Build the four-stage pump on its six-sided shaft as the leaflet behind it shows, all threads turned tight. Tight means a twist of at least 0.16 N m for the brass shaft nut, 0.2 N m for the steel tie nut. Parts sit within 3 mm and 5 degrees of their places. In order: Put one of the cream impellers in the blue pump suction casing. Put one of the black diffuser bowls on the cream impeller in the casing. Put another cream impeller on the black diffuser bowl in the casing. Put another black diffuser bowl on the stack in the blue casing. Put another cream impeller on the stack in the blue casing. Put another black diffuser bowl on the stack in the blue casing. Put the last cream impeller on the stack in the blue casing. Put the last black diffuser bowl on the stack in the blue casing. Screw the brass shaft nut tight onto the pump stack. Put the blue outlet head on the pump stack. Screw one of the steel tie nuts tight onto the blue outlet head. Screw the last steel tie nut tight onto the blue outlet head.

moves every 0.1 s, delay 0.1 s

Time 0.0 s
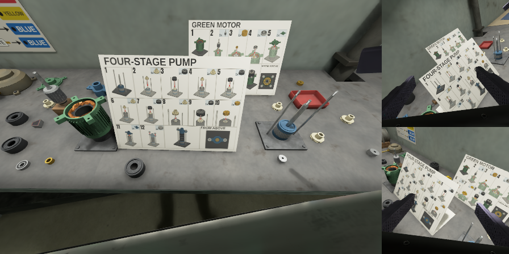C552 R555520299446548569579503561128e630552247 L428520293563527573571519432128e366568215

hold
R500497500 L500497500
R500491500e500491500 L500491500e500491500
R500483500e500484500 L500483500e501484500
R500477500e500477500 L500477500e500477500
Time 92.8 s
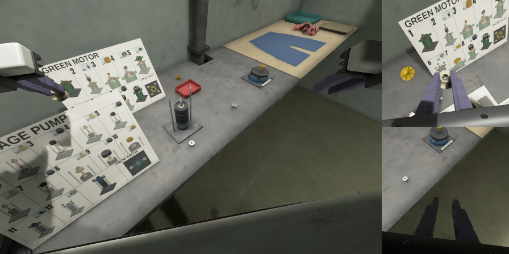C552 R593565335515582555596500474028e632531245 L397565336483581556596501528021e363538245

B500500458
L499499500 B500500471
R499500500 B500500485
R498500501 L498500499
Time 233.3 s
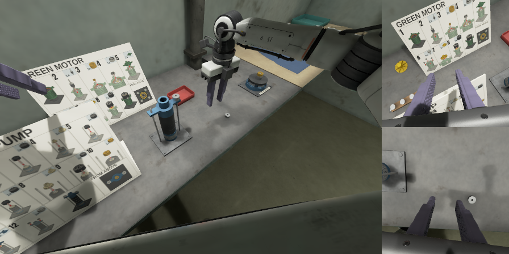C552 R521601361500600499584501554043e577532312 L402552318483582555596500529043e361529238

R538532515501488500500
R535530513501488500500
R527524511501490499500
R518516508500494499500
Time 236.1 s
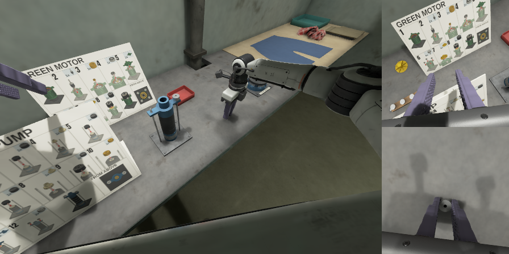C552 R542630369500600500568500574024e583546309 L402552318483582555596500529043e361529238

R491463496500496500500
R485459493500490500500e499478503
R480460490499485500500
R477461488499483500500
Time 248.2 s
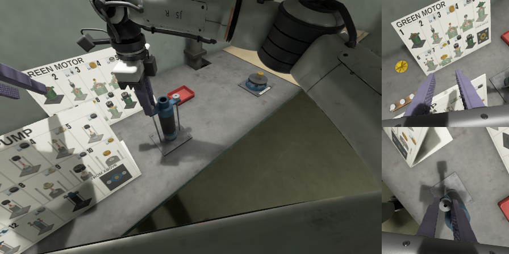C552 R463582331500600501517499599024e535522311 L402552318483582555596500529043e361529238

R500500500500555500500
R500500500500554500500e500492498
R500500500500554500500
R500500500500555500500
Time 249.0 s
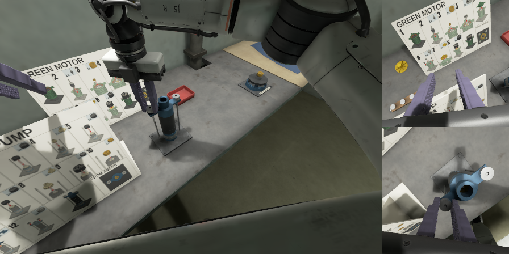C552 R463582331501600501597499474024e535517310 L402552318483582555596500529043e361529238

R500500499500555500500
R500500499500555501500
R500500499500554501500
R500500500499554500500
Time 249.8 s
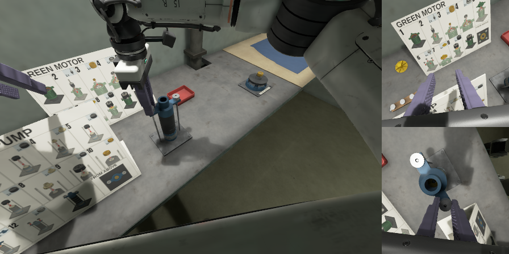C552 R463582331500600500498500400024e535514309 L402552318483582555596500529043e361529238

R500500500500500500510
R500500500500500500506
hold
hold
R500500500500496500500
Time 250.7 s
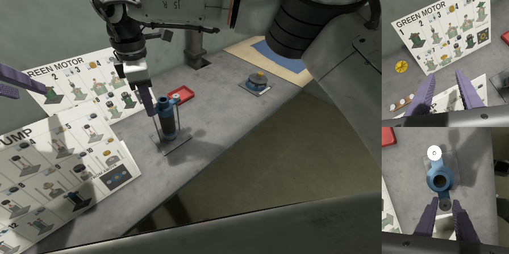C552 R463582331500600500542500409030e535515309 L402552318483582555596500529043e361529238

R500500500500445500500
R500500500500445500500
R500500500501445500500
R500500500501445500500
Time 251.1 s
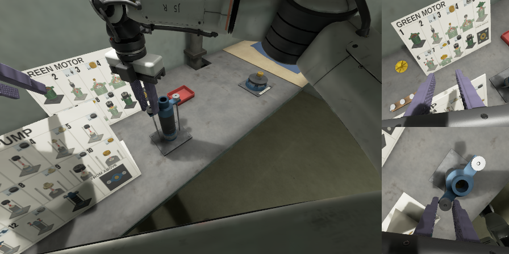C552 R463582331500600500592499460030e535517310 L402552318483582555596500529043e361529238

R500500500500446500500
R500500501500446500500
R500500500500445500500
R500500500500445500500
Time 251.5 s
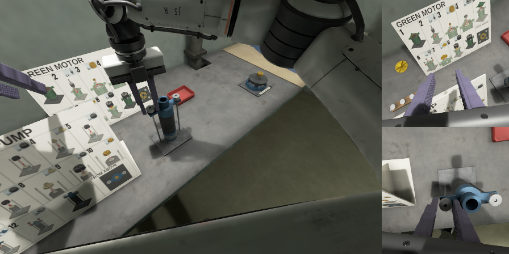C552 R463582331500600501591499541030e535519310 L402552318483582555596500529043e361529238

R500500500500445500500
R500500500500445500500
R500500500500445500500
R500500500500446500500
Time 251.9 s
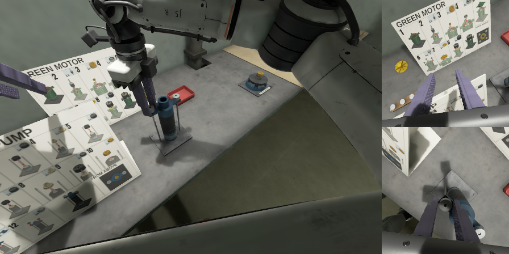C552 R463582331500600501521499598030e535521311 L402552318483582555596500529043e361529238

R500500500500446500500
R500500500500445500500
R500500500500445500500
R500500500500445500500
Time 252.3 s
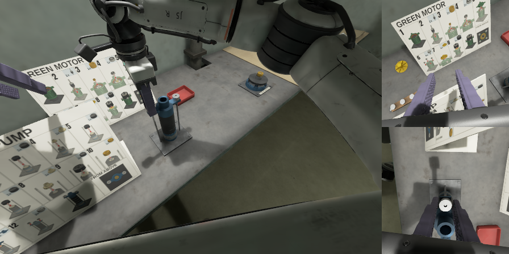C552 R463582331500600500442499581030e535522311 L402552318483582555596500529043e361529238

R500501500500445500500
R500501500500445500500
R500500500500446500500
R500499500500446500500
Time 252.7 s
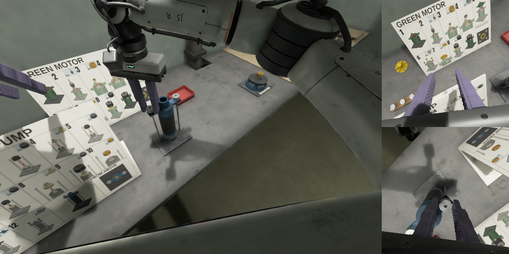C552 R463582331499600500401499511030e536524311 L402552318483582555596500529043e361529238

R500500500500445500500
R500500500501445500500
R500500500501445500500
R500500500500449500500
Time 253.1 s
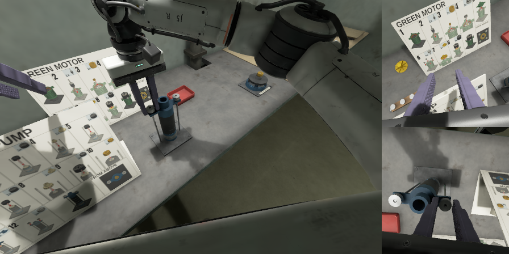C552 R463582331499600500425500434030e535525311 L402552318483582555596500529043e361529238

R500500500500468500500
hold
R500500500
R500500500500500500470
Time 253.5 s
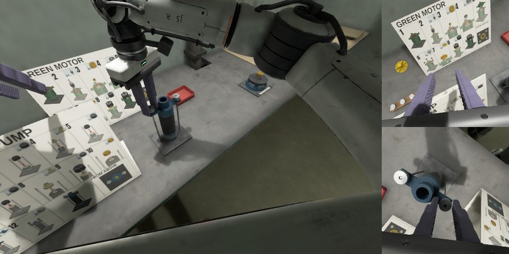C552 R463582331500600500455499411030e535525311 L402552318483582555596500529043e361529238

hold
hold
hold
R500500500500504500500
R500500500500524500500
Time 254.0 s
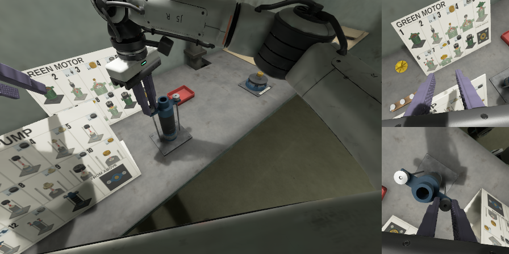C552 R463582331500600500455500411024e535525311 L402552318483582555596500529043e361529238

R500500500500544500500
R500500500500553500500
R500500500500554500500
R500500500499555500500
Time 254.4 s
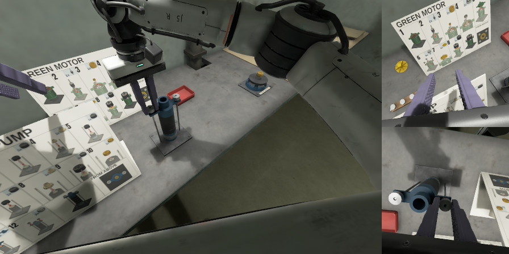C552 R463582331499600500421500439024e535524311 L402552318483582555596500529043e361529238

R500500500499555500500
R500500500500555500500
R500500500500555500500
R500500500500555500500
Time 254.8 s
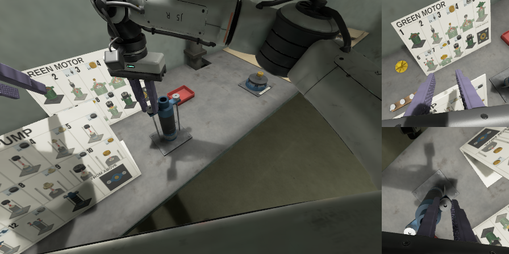C552 R463582331499600500402499517024e535524311 L402552318483582555596500529043e361529238

R500500500500555500500
R500500500500555500500
R500500500500554500500
R500500500500554500500
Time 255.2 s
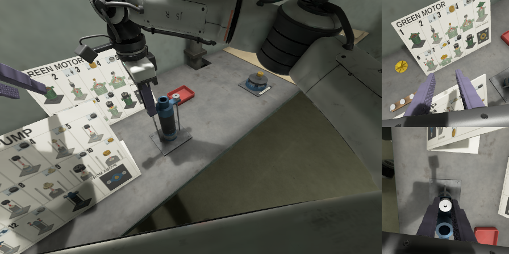C552 R463582331500600501456499590024e535523311 L402552318483582555596500529043e361529238

R500500500499555500500
R500500500500555500500
R500500500500555500500
R500500500500555500500
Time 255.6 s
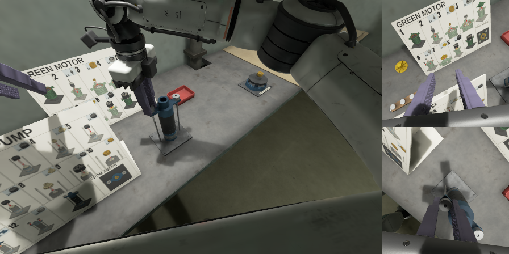C552 R463582331500600501536499593024e535521311 L402552318483582555596500529043e361529238

R500500500500555500500
R500500499500555500500e500494499
R500500499500555500500
R500500499500554500500
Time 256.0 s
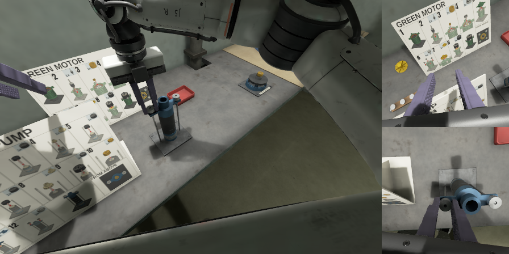C552 R463582331500600500593499535024e535520310 L402552318483582555596500529043e361529238

R500500499500554500500
R500500499500555500500
R500500499500555500500
R500500499500555500500
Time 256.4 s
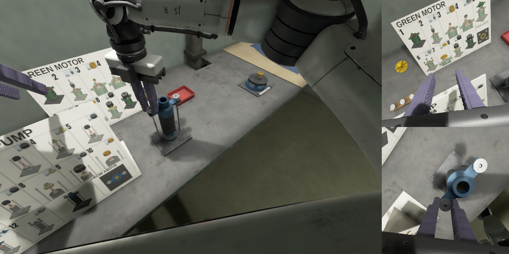C552 R463582331501600500589500455024e535518310 L402552318483582555596500529043e361529238

R500500499500555500500
R500500499500555500500
R500500499500551500500
R500500499500531500500
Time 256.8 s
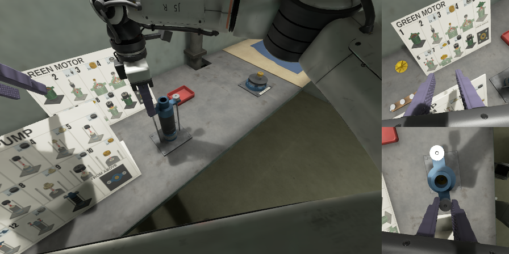C552 R463582331500600500526500404024e535516309 L402552318483582555596500529043e361529238

R500500500500511500500
hold
hold
R500500500500499500510
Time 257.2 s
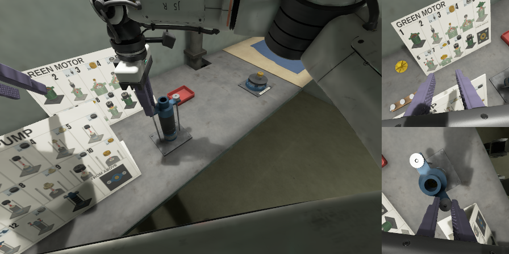C552 R463582331500600500498500400024e535515309 L402552318483582555596500529043e361529238

R500500500500499500506
hold
hold
hold
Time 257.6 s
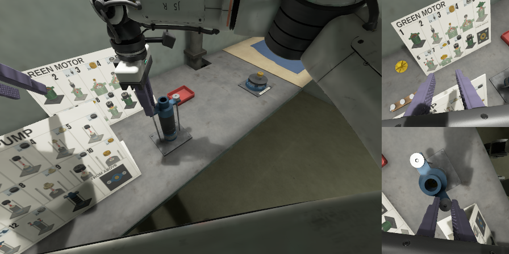C552 R463582331500600500499500400030e535515309 L402552318483582555596500529043e361529238

R500500500
R500500500500497500500
R500500500500477500500
R500500500500456500500
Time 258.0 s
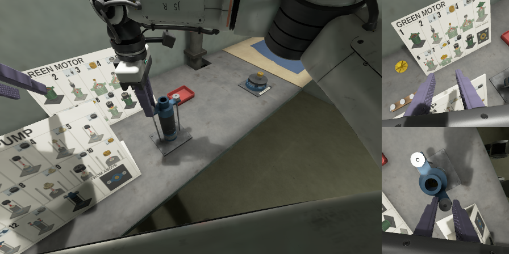C552 R463582331500600500505500400030e535515309 L402552318483582555596500529043e361529238

R500500500500447500500
R500500500500446500500
R500500500500445500500
R500500500500445500500
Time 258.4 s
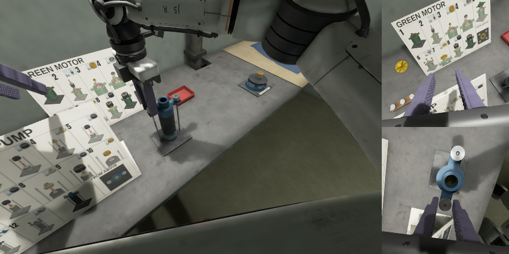C552 R463582331501600500568499426030e535517310 L402552318483582555596500529043e361529238

R500500500500445500500
R500500501500445501500
R500500500500445501500
R500500500500445500500
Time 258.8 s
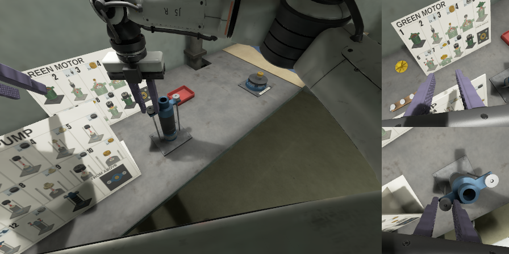C552 R463582331500600500599500511030e535519310 L402552318483582555596500529043e361529238

R500500500501445500500
R500500500500446500500
R500500500500446500500
R499500500500445500500
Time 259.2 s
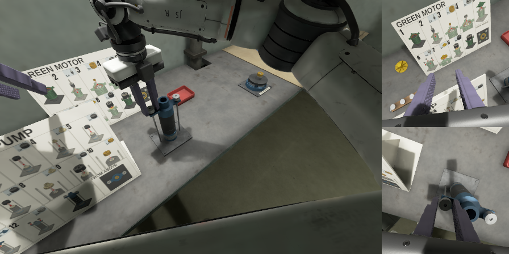C552 R463582331500600500559500581030e535521311 L402552318483582555596500529043e361529238

R500500500500445500500
R500500500500445500500
R500500500500445500500
R500500500500445500500
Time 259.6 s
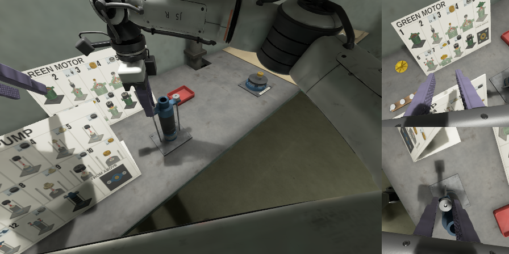C552 R463582331500600500479500598030e535522311 L402552318483582555596500529043e361529238

R500501500500445500500
R500501500500445500500
R500500500500445500500
R500499500500446500500
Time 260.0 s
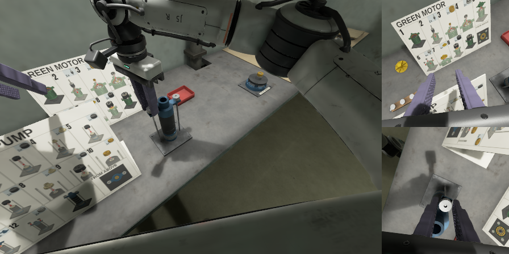C552 R463582331500600500413500550030e535524311 L402552318483582555596500529043e361529238

R500500500500446500500
R500500500500445500500
R500500500500445500500
R500500500500445500500
